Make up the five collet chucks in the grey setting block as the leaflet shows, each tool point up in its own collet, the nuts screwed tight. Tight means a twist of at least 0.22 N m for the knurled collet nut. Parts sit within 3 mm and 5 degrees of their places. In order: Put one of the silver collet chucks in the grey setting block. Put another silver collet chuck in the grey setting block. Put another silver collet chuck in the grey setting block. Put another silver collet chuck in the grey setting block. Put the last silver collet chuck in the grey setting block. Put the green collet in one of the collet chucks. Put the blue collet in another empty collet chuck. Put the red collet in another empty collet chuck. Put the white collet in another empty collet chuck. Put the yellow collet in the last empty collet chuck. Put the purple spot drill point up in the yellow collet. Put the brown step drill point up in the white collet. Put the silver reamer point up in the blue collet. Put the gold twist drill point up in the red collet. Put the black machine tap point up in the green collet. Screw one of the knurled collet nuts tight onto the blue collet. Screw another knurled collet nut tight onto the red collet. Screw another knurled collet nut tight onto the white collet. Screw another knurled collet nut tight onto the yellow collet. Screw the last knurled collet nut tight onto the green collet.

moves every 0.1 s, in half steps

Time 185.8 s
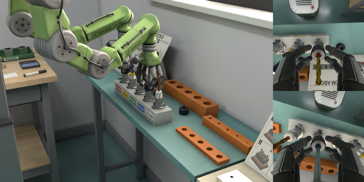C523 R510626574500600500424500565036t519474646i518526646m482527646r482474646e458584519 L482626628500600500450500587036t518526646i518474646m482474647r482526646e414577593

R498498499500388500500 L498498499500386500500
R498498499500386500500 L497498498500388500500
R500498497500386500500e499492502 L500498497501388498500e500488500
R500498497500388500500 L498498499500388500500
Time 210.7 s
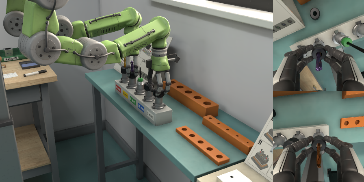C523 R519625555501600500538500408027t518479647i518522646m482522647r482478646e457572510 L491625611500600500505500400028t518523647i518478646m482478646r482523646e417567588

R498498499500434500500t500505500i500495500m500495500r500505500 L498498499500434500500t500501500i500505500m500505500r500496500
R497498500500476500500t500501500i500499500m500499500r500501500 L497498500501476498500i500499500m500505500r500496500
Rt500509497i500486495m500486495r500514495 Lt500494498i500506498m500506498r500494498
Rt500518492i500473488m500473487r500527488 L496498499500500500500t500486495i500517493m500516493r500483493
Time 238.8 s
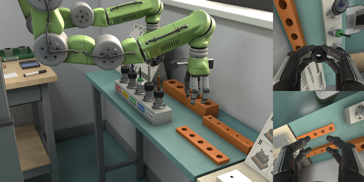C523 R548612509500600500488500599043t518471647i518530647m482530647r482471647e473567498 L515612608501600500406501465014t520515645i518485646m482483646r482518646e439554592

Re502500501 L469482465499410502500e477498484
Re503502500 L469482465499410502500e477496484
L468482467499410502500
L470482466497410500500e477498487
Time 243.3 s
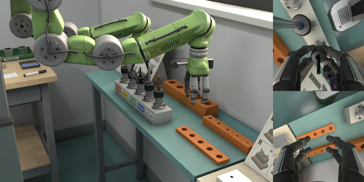C523 R548612509500600500488500599043t518471647i518530647m482530647r482471647e473568498 L501627592501600500400501503014t520515645i518485646m482483646r482518645e424574583

L494502498500612500500
L494502498502612501500
L494502498502612501500
L496502499500612503500
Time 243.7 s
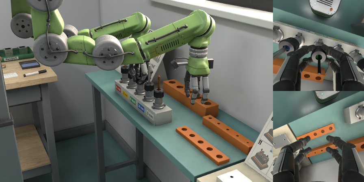C523 R548612509500600500488500599043t518471647i518530647m482530647r482471647e473568498 L501627591501600500441500581014t520515645i518485646m482483645r482518645e424577583

L494502501499614502500
L494502501500614500500
L494502501500612500500
L494502501502612501500
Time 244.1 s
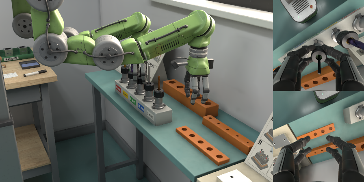C523 R548612509500600500488500599043t518471647i518530647m482530647r482471647e473568498 L500627592501600499520500598014t520515645i518485646m482483645r482518645e424579584

L494502501502612501500
L494502501503612500500
L497502500501612498500
L497502500500610500500
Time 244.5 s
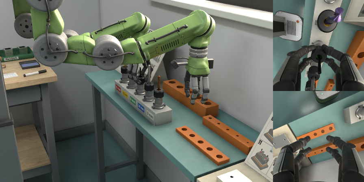C523 R548612509500600500488500599043t518471647i518530647m482530647r482471647e473568498 L500627592501600500585499552014t520515645i518485645m482483645r482518646e425582584

L497502500502610501500
L497502500502612501500
L497502500500612500500
L497502500501604498500
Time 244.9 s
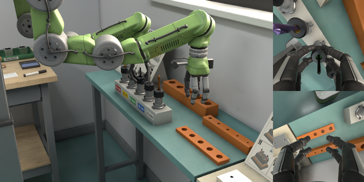C523 R548612509500600500488500599043t518471647i518530647m482530647r482471647e473568498 L500627592500600500597500474014t520515645i518485645m482483645r482518645e426584584

L497502500501566498500
L498502499500526500500
Le507526501
hold
Li500531483m500532483r500469484
Lt499487494i500523489m500524489r500477489
Lt499500499i500504497m500506497r500494497
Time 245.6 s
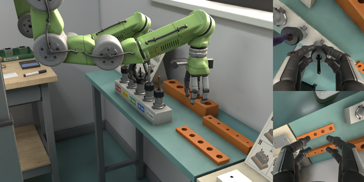C523 R548612509500600500488500599043t518471647i518530647m482530647r482471647e473568498 L500627592500600500589500455015t521515645i518484646m482483645r482518645e426585584

Lt499510502i500491501m500493501r500506501
Lt499511501i500489501m500491501r500508501
Lt499511502i500489502m500490502r500508502
L497498500t498505501i500494501m500494501r500505501
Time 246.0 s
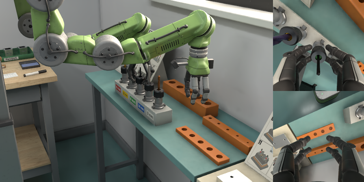C523 R548612509500600500488500599043t518471647i518530647m482530647r482471647e473568498 L501628592500600500589500455037t520527647i518474647m482474647r482526647e426585584

Lt499501500i500499500m500499500r500501500
Lt499499500
hold
Lt500499500
hold
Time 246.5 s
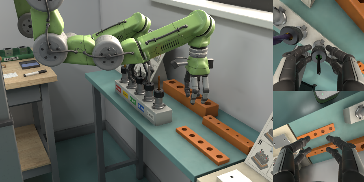C523 R548612509500600500488500599043t518471647i518530647m482530647r482471647e473568498 L500627592500600500589499455037t518527647i518474647m482474647r482526647e426585584

L497500500500492500500
L497498500500452500500
L497498500500410500500
L496498499500392500500
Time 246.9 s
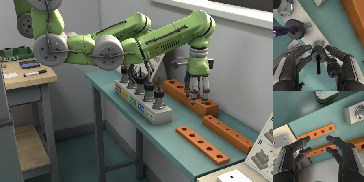C523 R548612509500600500488500599043t518471647i518530647m482530647r482471647e473568498 L501627592500600500599500488037t518526647i518474647m482474646r482526647e426584584

L496498499500388500500
L496496499500386500500
L497496500498386499500
L497498500498386499500
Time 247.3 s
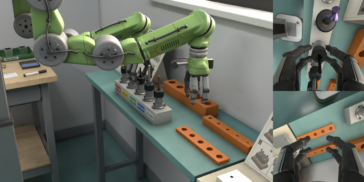C523 R548612509500600500488500599043t518471647i518530647m482530647r482471647e473568498 L500627592501600500576500565037t518526647i518474647m482474646r482526647e425580584

L497498500500386500500
L496498499499386502500
L498496499498386499500e502488501
L497496500498386499500
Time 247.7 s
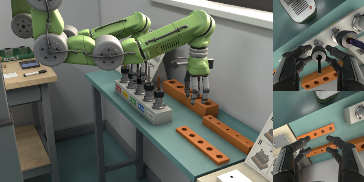C523 R548612509500600500488500599043t518471647i518530647m482530647r482471647e473568498 L500627591500600500512500599037t518526647i518474647m482474646r482526647e424577583

L498496499500386500500
L497496500500388500500
L497498500498388499500
L497498500498386499500
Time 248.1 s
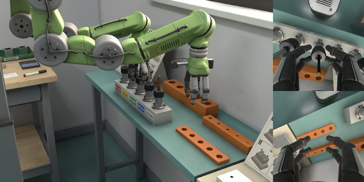C523 R548612509500600500488500599043t518471647i518530647m482530647r482471647e473568498 L500626591500600500434500575037t518526647i518474647m482474646r482526647e423573583

L499496502497386500500
L499496502497386500500e504488501
L499496502500386500500
L497498500500386500500
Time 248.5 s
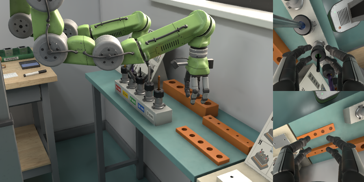C523 R548612509500600500488500599043t518471647i518530647m482530647r482471647e473568498 L501626592500600500400500490037t518526647i518474647m482474646r482526647e424570583

L497496500500386500500
L497496500498386499500
L497496500498388499500t500497500i500503500m500503500r500497500
L496498502500386500500t500495500i500505500m500505500r500495500
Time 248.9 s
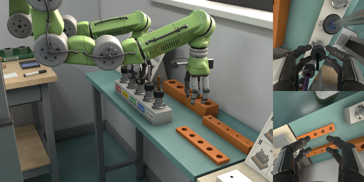C523 R548612509500600500488500599043t518471647i518530647m482530647r482471647e473568498 L501625591501600500433500426037t518526647i518474647m482474646r482526647e423566583

L496496502500386500500t500495500
L497496500500386500500t500495500i500505500m500505500r500495500e500486500
L497498500500394500500t500495500i500505500m500505500r500495500
L497498500500434500500t500499500i500499500m500505500r500495500
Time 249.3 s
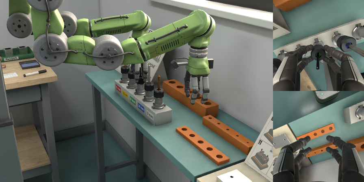C523 R548612509500600500488500599043t518471647i518530647m482530647r482471647e473568498 L501625592500600500519500402025t518520647i518479647m482479647r482520647e423562583

L496498499498476499500t500496498i500506498m500506498r500494498
Lt500487495i500519493m500518493r500482493
Lt500482492i500527488m500525488r500476488
Lt500481491i500529486m500527487r500474487
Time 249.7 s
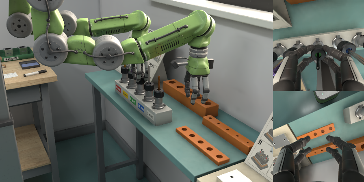C523 R548612509500600500488500599043t518471647i518530647m482530647r482471647e473568498 L500625592501600500530499405020t519517646i518481646m482483646r482517646e423562583

Lt500478490i500532484m500530485r500470485
Lt499478490i500533483m500531484r500469484
L497496500500508500500t499481491i500530485m500527486r500473486
L497496500500546500500t499486494i500524490m500521491r500479491
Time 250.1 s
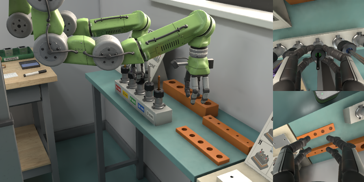C523 R548612509500600500488500599043t518471647i518530647m482530647r482471647e473568498 L500625592500600500527500404018t520516645i518482646m482484645r482516645e423562583

L497498500501588498500
L497498500501610498500t499485494i500526489m500523490r500478490
L497498500500614500500t499482492i500529486m500526487r500474487
L498498499502614501500t499480490i500533483m500529485r500471485
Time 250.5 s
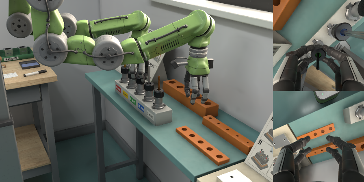C523 R548612509500600500488500599043t518471647i518530647m482530647r482471647e473568498 L500625592501600500456500410018t520516645i518482646m482483645r482516645e423564583

L498500499500614500500t499479490i500534482m500531484r500470484
L497500498500614500500
L497500498501614498500
L497500498500614500500
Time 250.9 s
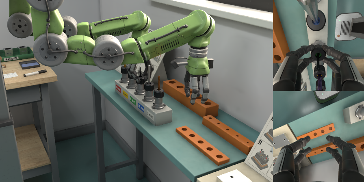C523 R548612509500600500488500599043t518471647i518530647m482530647r482471647e473568498 L500625592501600500404501473018t520516645i518482646m482484645r482516645e423568583

L497500498500614500500
L497500498500614500500
L497500498500614500500
L497500498500614500500
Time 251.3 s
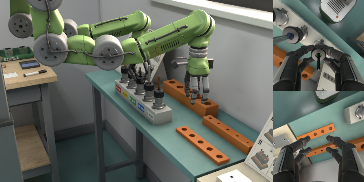C523 R548612509500600500488500599043t518471647i518530647m482530647r482471647e473568498 L501625592501600500416501554018t520516645i518482646m482484645r482516645e424571583

L496500499500614500500
L496500499500614500500
L496500499501614498500
L496500499501614498500
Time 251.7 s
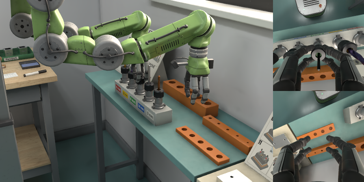C523 R548612509500600500488500599043t518471647i518530647m482530647r482471647e473568498 L501625592501600500484500599018t520516645i518482646m482484645r482516645e424574584

L496500499502614501500t498479490i501533482m501530484r501470484
L496500499502614501500i501533482m501530484r501470484
L496500499500614500500i501533482m501530484r501470484
L496500499500614500500i501533482m501530484r501470484
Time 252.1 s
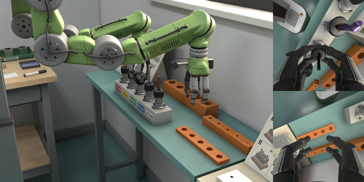C523 R548612509500600500488500599043t518471647i518530647m482530647r482471647e473568498 L501625592500600500563500578018t520516645i518482646m482484645r482516645e424577583

L496500499500614500500i501533482m501530484r501470484
L496500499500614500500i501533482m501530484r501469484
L496500499501612498500i501533482m502530484r501469484
L496498499501614498500i502533482m502530484r502469484
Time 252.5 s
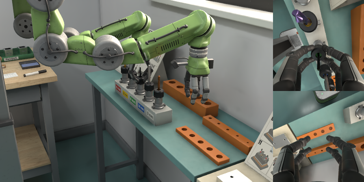C523 R548612509500600500488500599043t518471647i518530647m482530647r482471647e473568498 L501626592501600500600499505018t520516645i518482645m482484645r482516645e425580584

L496498499500606500500i502533482m502530484r502470484
L497500500500566500500i502533482m502530484r502470484
L497498500500526500500i502533483m502530484r502470484
Li502533482m502530484r502470484
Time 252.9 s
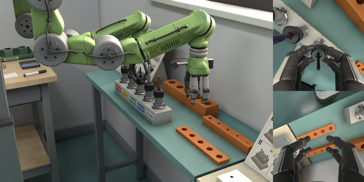C523 R548612509500600500488500599043t518471647i518530647m482530647r482471647e473568498 L500626592500600500589500455018t520516645i518482645m482484645r482516645e426582584

Li502533482m502530484r502470484e506524502
Li502533482m502530484r502470484
Lt498482492i502529486m502526487r502473487
Lt498485494i502525489m502522490r502477490
Lt498486495i502524490m502520491r502479491
Lt498485494i502526488m502522490r502477490
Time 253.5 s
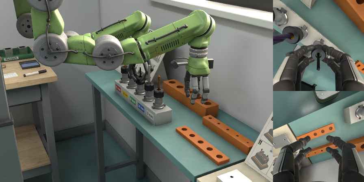C523 R548612509500600500488500599043t518471647i518530647m482530647r482471647e473568498 L500626592500600500589500455019t519517646i518482646m482484645r482516645e426583584

Lt499492497i501514495m501512496r501488496
Lt500499500i500501500m500501500r500499500
Lt500501500i500499500m500499500r500501500
Li500499500m500499500
Lt500501499i500499499m500499499r500501499
Lt500502499i500498499m500498499r500502499
Lt499507500i500494500m500493500r500507500
Lt499508501i500493501m500491501r500509501
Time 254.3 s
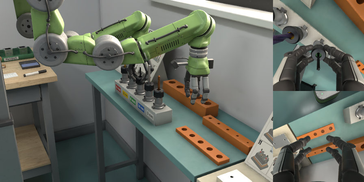C523 R548612509500600500488500599043t518471647i518530647m482530647r482471647e473568498 L500626592500600500589500455028t520521646i518478646m482480645r482521645e426583584

Lt499507501i500493501
Lt499502501i500498501m500497501r500503501
Li500501500
Lm500501500r500499500
Lt500499500
hold
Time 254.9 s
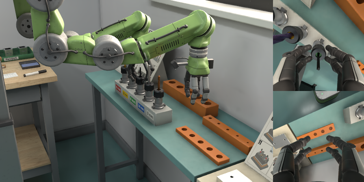C523 R548612509500600500488500599043t518471647i518530647m482530647r482471647e473568498 L500626591500600500589500455037t518526647i518474646m482474647r482526646e426583584

Re502498501 L497498500500476500500e504508501
L497498500500432500500
L497500500498398499500
L497498500498388499500
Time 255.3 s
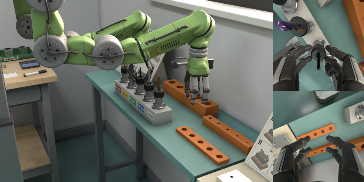C523 R548612509500600500488500599043t518471647i518530647m482530647r482471647e473567498 L501625591501600500600499497036t518526647i518474646m482474646r482526646e426583584

L496500502500388500500
L497498500500388500500
L496500499499388502500
L497498500498388499500
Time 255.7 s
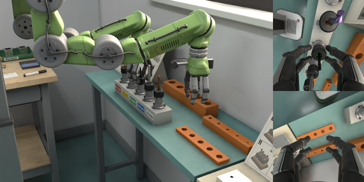C523 R548612509500600500488500599043t518471647i518530647m482530647r482471647e473567498 L500626591500600500570500572036t518526647i518474646m482474646r482526646e425579584

L497498500498388499500e498488499
L497498500500388500500
L497500500499388502500
L497500500498388499500
